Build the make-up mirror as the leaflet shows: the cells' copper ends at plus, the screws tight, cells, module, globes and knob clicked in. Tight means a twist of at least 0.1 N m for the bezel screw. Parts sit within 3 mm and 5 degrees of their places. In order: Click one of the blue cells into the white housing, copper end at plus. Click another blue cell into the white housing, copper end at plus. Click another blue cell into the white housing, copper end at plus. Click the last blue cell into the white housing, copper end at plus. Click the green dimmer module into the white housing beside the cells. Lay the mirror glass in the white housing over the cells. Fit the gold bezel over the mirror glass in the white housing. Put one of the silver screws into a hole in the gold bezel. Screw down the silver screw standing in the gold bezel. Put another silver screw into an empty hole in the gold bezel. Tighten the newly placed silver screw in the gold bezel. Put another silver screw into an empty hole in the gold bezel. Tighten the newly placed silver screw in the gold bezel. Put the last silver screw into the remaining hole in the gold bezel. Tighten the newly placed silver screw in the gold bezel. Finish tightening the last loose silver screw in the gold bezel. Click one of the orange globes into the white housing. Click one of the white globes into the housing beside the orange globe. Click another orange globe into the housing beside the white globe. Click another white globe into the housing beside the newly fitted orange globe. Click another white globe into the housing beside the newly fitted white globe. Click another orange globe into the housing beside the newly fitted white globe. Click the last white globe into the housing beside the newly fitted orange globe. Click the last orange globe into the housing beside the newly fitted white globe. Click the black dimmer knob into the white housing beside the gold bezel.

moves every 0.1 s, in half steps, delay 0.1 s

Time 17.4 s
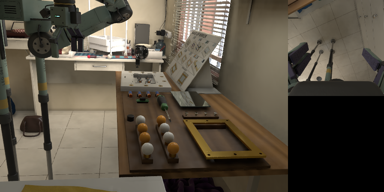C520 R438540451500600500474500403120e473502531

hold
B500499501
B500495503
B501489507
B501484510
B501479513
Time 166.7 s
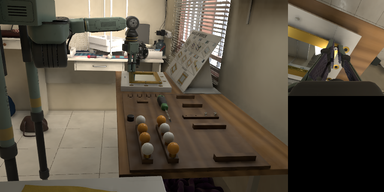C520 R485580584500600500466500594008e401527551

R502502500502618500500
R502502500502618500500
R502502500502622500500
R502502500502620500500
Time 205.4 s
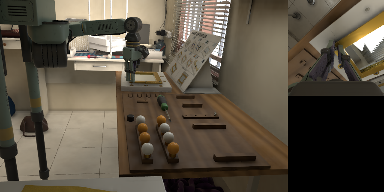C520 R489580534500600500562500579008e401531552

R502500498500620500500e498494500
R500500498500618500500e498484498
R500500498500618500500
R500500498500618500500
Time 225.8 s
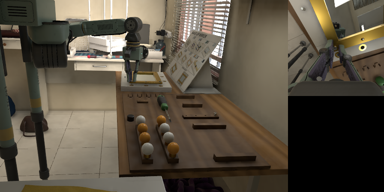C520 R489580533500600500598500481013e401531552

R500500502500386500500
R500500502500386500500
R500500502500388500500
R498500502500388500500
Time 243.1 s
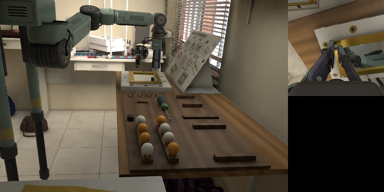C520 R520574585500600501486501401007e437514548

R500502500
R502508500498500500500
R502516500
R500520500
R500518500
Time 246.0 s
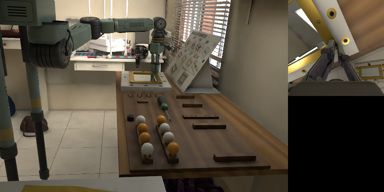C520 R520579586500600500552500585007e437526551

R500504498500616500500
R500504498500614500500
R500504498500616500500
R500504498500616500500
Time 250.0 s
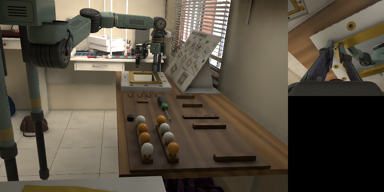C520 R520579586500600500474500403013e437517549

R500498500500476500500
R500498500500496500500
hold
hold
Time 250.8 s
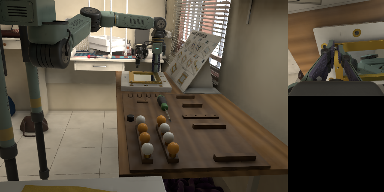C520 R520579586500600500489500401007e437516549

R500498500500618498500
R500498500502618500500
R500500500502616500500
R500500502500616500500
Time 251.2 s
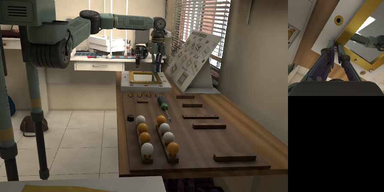C520 R519579586500600500416500446007e436519550

R500500502500620500500
R500500500500622500500
R502500500500618500500
R502500500500620500500
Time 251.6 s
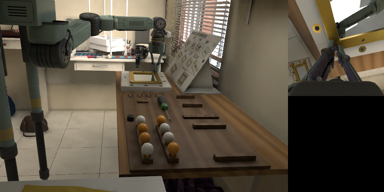C520 R519579586500600500405500530007e436522551

R502500500500618500500
R502500500500620500500
R502500500500618498500
R502500500500618498500
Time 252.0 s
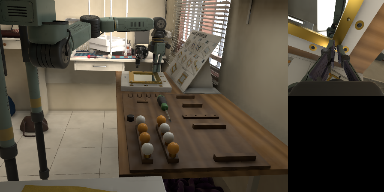C520 R520579586500600500464500593006e437524551

R502500500502618500500
R500500500502620500500
R500500498500618500500
R500500498500620500500
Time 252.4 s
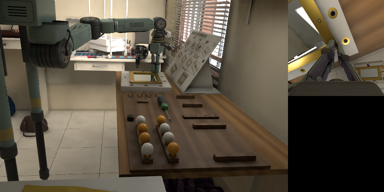C520 R520579586500600500550500587006e437526551

R500500498500620500500
R500500500500620500500
R500500500500616500500
R500500500500618500500
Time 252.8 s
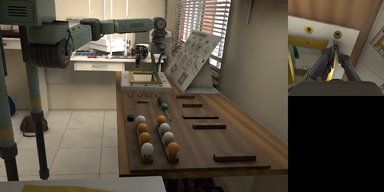C520 R520579586500600500599500515006e437527552

R500500500500620498500
R500500500500620498500
R500500500502610500500
R500500500502570500500
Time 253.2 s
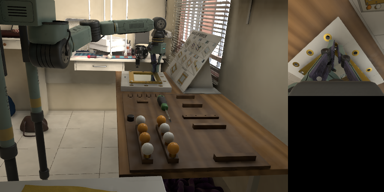C520 R520579586500600499574499433006e437528552

R500498500500524498500
hold
hold
R502498500500500500500
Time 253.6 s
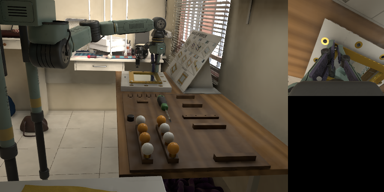C520 R520579586501600500550499414006e436529552

hold
R502498500500500500510
R500498500500500500506
R502498500500474500500
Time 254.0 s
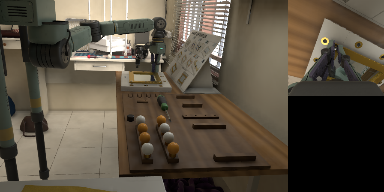C520 R520579585500600499550499413008e437529552

R499500504500426500500
R499500504500390500500
R499500504500380500500
R499500504500378500500
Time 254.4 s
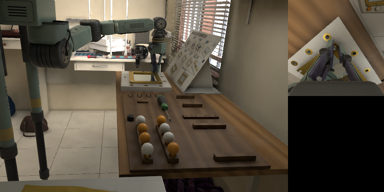C520 R520579585501600499589499454012e437528552

R497500504500378500500
R495500503500380502500
R496500501500380502500e500500500
R498500500500378500500
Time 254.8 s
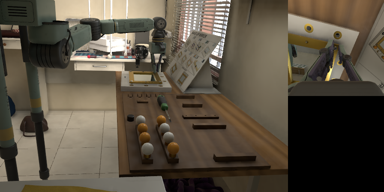C520 R520579586501600500591500541012e437527552

R498500500500380500500
R498502500498382500500
R500502500498380500500
R498500502500382500500
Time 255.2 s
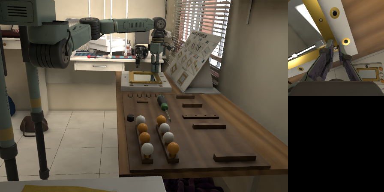C520 R520579586501600500525500597013e436526552

R498500500500380500500
R498500500498382500500
R500500500498382500500
R500500500500380500500
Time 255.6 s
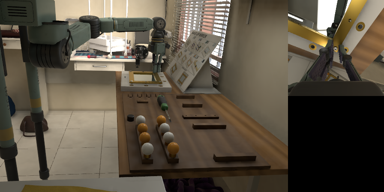C520 R519579586501600500440501580013e436524551

R500500498500382500500
R498500498498382500500
R500500498498380500500
R500500498500378500500
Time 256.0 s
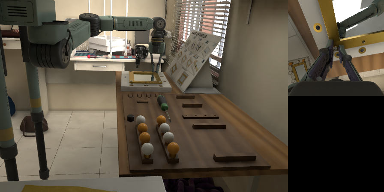C520 R519579586501600500400501504013e436522551

R500500498500380500500
R500500498498382500500
R500500500498380500500
R502500500498380500500
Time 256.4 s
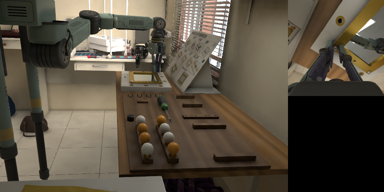C520 R520579586501600500435500424013e436519550

R502500500500382500500
R502500500500406500488
R500500500500454500500
hold
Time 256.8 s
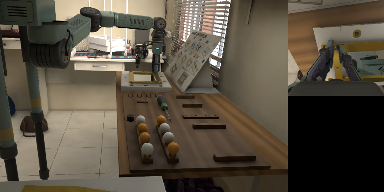C520 R520579586501600500503500400010e437516549

hold
hold
hold
R500500500500526500500
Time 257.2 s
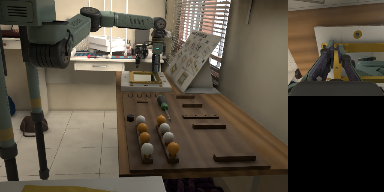C520 R520579586501600500504500400008e437516549

R500500500500574500500
R498500500500608500500
R498500500500616500500
R500500500500618500500
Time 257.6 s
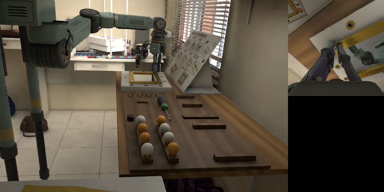C520 R520579586501600500449500414007e436517550

R500500500500618500500
R500500502502620500500
R500500502502620500500
R500500502500620500500
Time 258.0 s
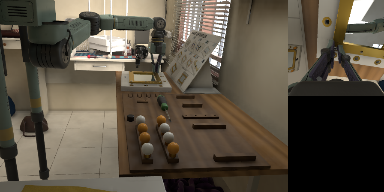C520 R519579586501600500401501486007e436520550

R500500502500618500500
R500500502502620500500
R502500502502620500500
R502500500500620500500
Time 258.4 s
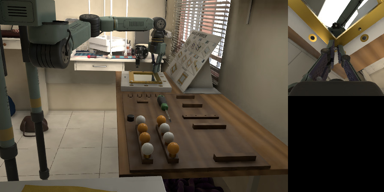C520 R520580586500600500427500568007e436523551

R502500500500620500500
R502500500500618498500
R502500500500620498500
R502500500502620500500
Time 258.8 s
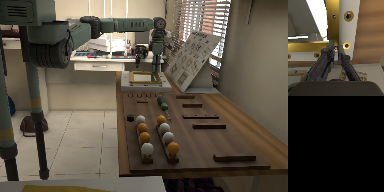C520 R520580586500600500507500600007e437525551

R502500500502618500500
R502500500500618500500
R502500500500618500500
R502500498502618498500
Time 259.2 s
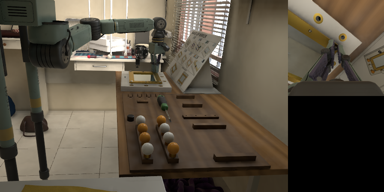C520 R520580586500600499582500557007e437526551

R502500498502620498500
R500500498500622500500
R500500500502622500500
R500500500502622500500
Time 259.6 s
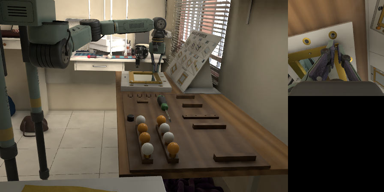C520 R520580586500600499596500472007e437528552

R500500498502620500500
R500500498500592500500
R500500500500546500500
hold
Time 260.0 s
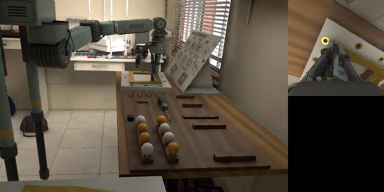C520 R520580586500600500552499414007e437529552

hold
R500500500500500500510
R500498500500490500506
R502498500500450500500
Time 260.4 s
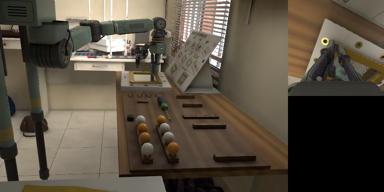C520 R520579586500600500551499414010e437529552

R502500500500406500500
R500500500500384500500
R500500502500380500500
R500500502500382500500
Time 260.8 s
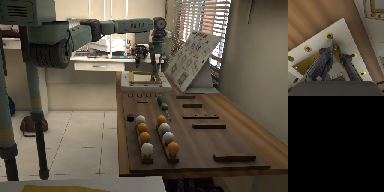C520 R520579586500600500594500465013e437528552

R500500502498378500500e500502500
R500500502498382500500
R500500502500382500500
R500500500500380500500
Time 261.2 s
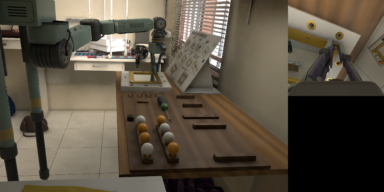C520 R520579586500600500585500552013e437527552

R498500500500382500500
R498500500500380500500
R498500500500380500500
R498500502498382500500
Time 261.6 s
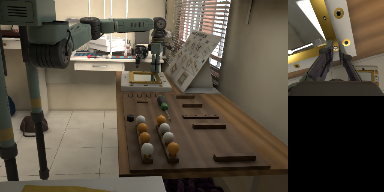C520 R520579586500600500513500599013e437526551

R498500500498382500500
R500500500500380500500
R500500500500382500500
R500500498500382500500
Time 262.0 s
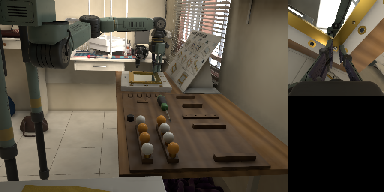C520 R520579586500600500431500572013e436524551

R498500498500382500500
R498500498500380500500
R500500500498380500500
R502500500498380500500
